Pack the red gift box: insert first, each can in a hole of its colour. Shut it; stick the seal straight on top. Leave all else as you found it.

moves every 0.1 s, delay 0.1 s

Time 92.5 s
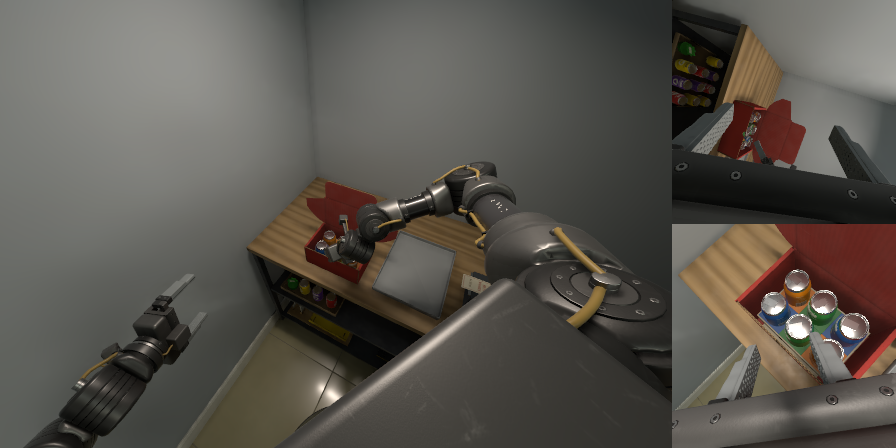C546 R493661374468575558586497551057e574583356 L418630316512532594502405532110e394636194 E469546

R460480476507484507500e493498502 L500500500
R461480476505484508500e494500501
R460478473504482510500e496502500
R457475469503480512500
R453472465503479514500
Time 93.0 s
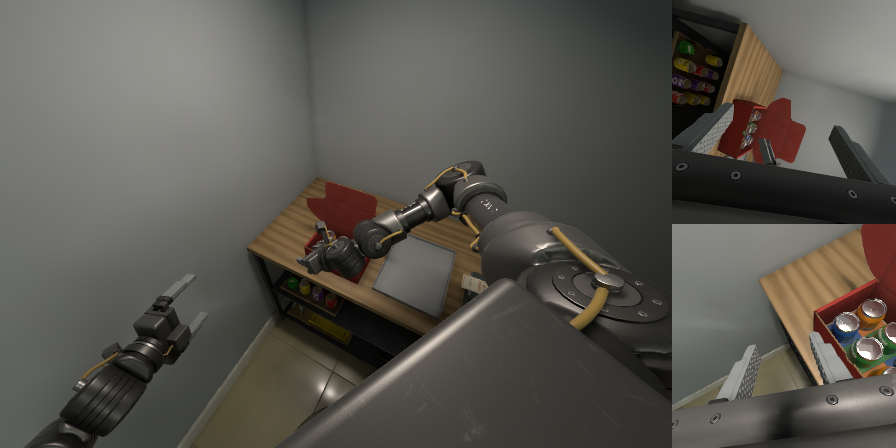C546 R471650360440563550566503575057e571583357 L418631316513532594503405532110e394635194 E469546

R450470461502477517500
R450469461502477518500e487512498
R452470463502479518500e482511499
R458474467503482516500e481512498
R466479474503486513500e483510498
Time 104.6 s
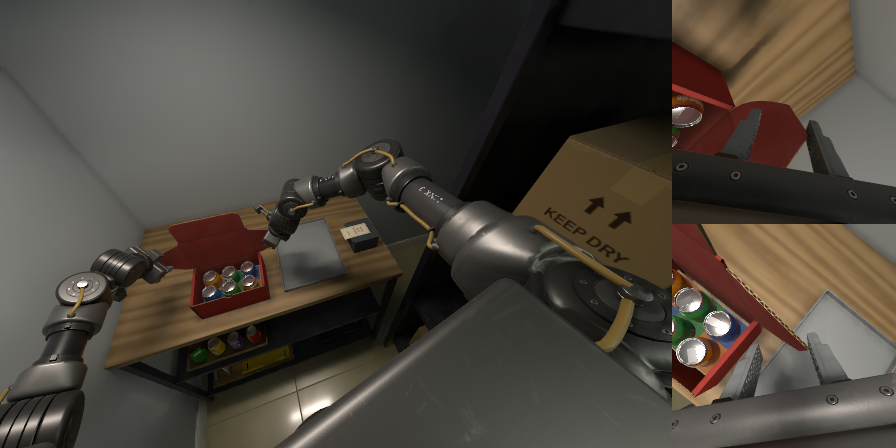C546 R442661385460583538539478589052e523571357 L359660359475576560423446536052e390615252 E469546

R496503483493517500496 L509503490505487488494
R494502483494517499492 L512504490505487488492
R492502483494517500500 L514504490505487488500
R490502483493517500495e475503488 L517505491505487488495
R490502485493517500500 L518505493506488487500
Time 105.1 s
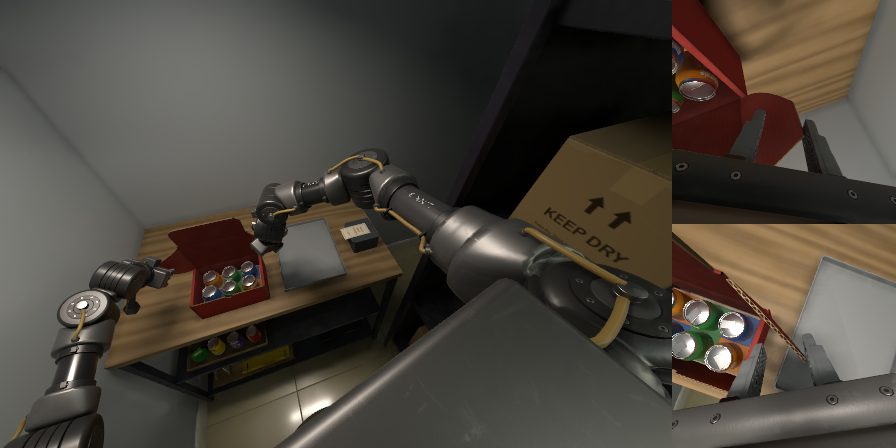C546 R440662376474588539568488572038e513574353 L364660352475575562407464505039e398626245 E469546

R489501487494517501496 L520504495506488487495
R488501489495518501500 L520503497505487488500
R487501490495518501495 L522502498505487488495
R486501490495517501500 L523502500506487488500
R485500491496517502497 L522501502505487489497
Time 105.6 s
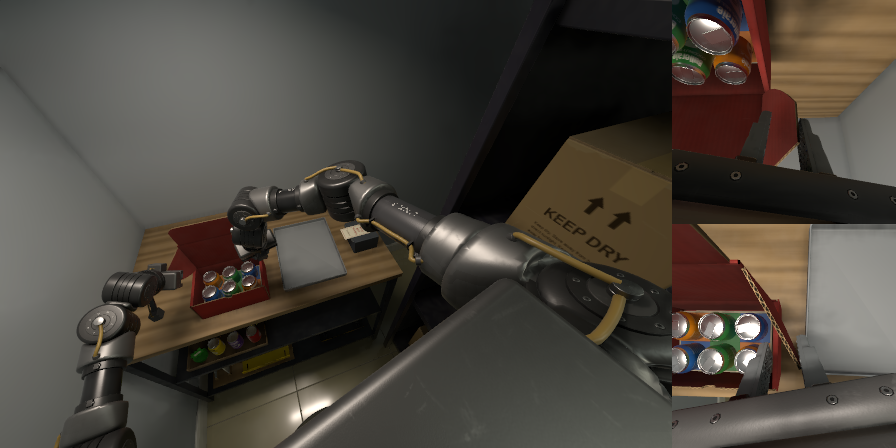C546 R434663369485592536588496547030e501577344 L374662349477574564403487480030e410634241 E469546

R486499493498516502500 L519500504504488491500
R489500495499513502500 L515500505503489494500
L509501503501493497500
R498500499500502501500 L504500501500498499500
hold
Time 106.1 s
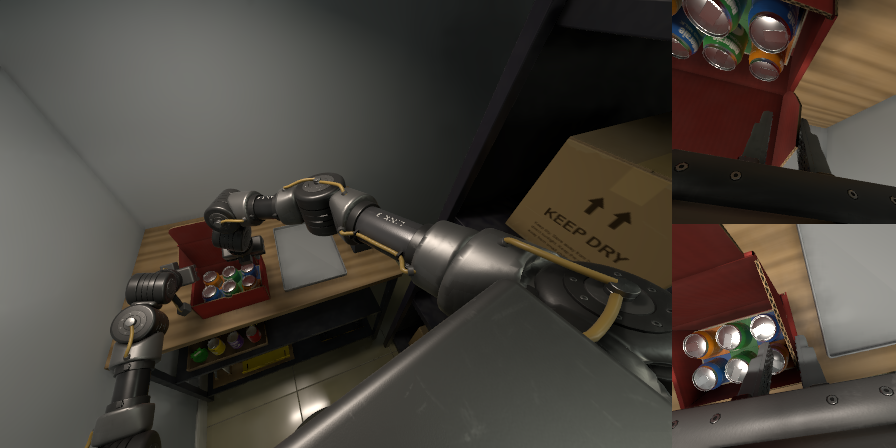C546 R429663366490593536596500528027e494578339 L382662351474573563408500462027e415635242 E469546

R500500500500500500473 L500499501500501500473
hold
L500500500
hold
hold
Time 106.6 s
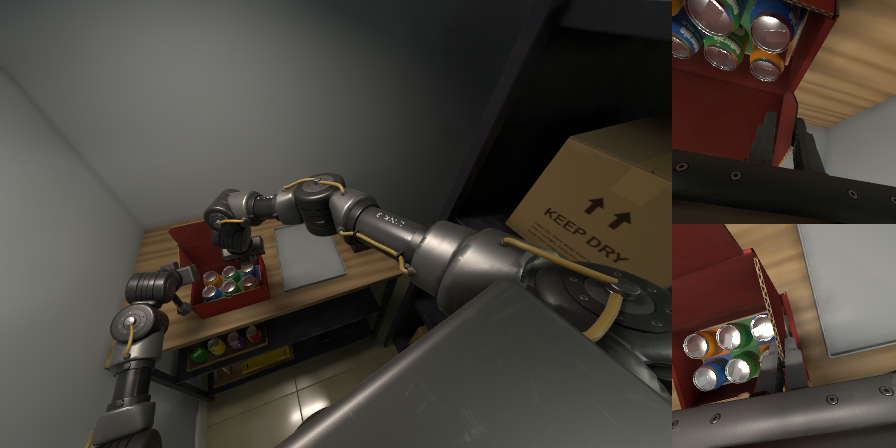C546 R429662366490593536596500527003e494578339 L382662351475573563407500463005e415635242 E469546

R499500500
R499501500501500500500 L501501500501500500500
R500504497505500502500 L502504497505500502500
R501508494510499503500 L503508494510500503500
R502511492513499504500 L503511492513501504500
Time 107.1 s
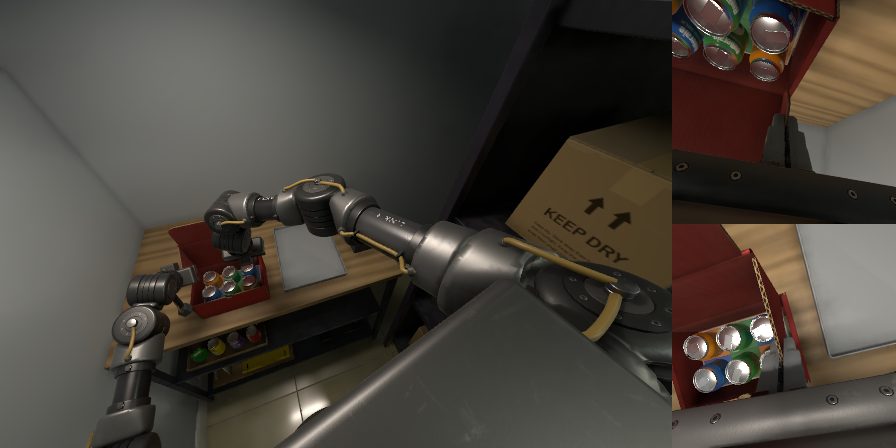C546 R429663366489591539596501526002e494579339 L382662350473571565408500462002e414636240 E469546

R502513491514499504500 L504513492513501504500
R502514492514499504500 L504514492513501505500
R502516493514499504500 L504515493513500505500
R501517494513499504500 L503516494513500504500
R501517494512499504500 L503517495512501504500
